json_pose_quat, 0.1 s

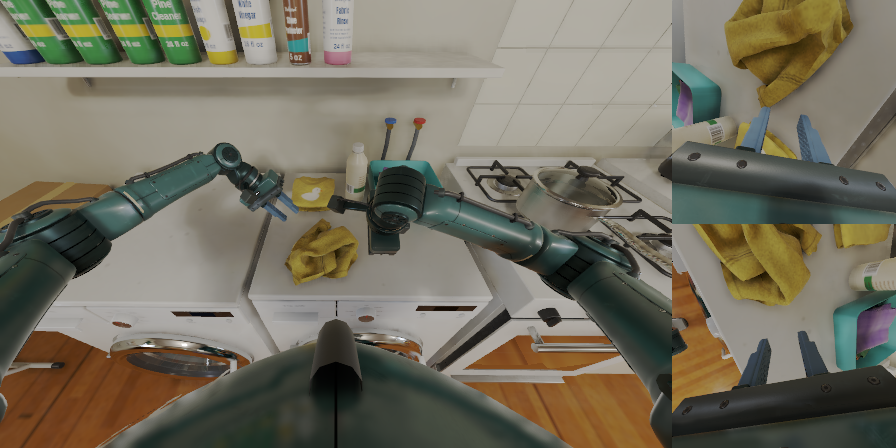R 442 -83 989, 45 0 -89, 89 -2 45, 36. L 583 134 932, 1 -59 -80, -8 80 -59, 36. Base. Head 0 45. Camera 111 0 1358, 71 0 -71, 0 -100 0
{"right": {"position": [0.442, -0.083, 0.989], "rotation": [0.162, 0.693, 0.683, 0.166], "gripper": 0.036}, "left": {"position": [0.583, 0.134, 0.932], "rotation": [0.007, 0.039, -0.949, 0.312], "gripper": 0.036}, "base": [0.000, 0.000, 0.000], "head": [0.000, 0.784]}

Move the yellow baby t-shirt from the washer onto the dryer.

{"right": {"position": [0.430, -0.074, 0.983], "rotation": [0.156, 0.694, 0.684, 0.160]}, "left": {"position": [0.589, 0.130, 0.921], "rotation": [0.012, -0.007, -0.947, 0.321]}}
